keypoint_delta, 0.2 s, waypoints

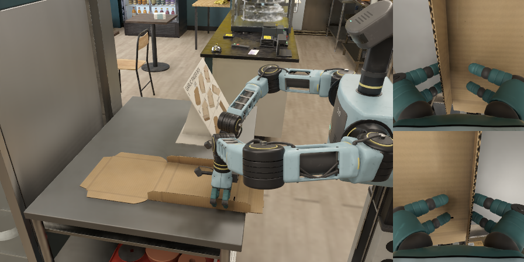R 120 759 1068, 3 99 10, 21 -11 97, 33, tips 19 -22 109, 19 27 111, -19 27 111, -19 -22 109. L 80 758 877, -1 99 -10, 21 10 97, 33, tips 19 22 109, 19 -27 112, -19 -27 112, -19 22 109. Base. Camera 771, 0 48 88, 100 0 0

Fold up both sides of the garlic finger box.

R493493502492492473486510444t500500500i500492496m500492496r500499500 L492493500503493527509510556t500500500i500507497m500508496r500501500 B500500500
